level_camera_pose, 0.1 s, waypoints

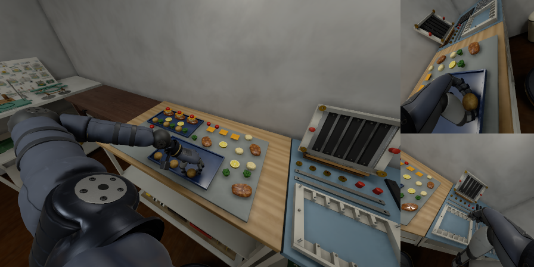R 301 191 30, 0 100 0, 65 0 76, 96, tips 15 -12 123, 21 106 124, 4 106 125, -13 107 122, -28 104 102. L -38 527 368, 0 100 -1, -99 0 -12, 38, tips 15 -18 124, 24 -71 126, 7 -71 125, -10 -41 59, -21 -41 54. Base. Camera 560, 0 63 77, 100 0 0
R575548258500600500565500576096t500500500i500500500m500500500r500500500l500500500 L491632342500600499401500488038t500500500i500500500m500500500r500500500l500500500 B500500500

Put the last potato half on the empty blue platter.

L491630342500600499401500488052t500508500i500490500m500490500l500500501
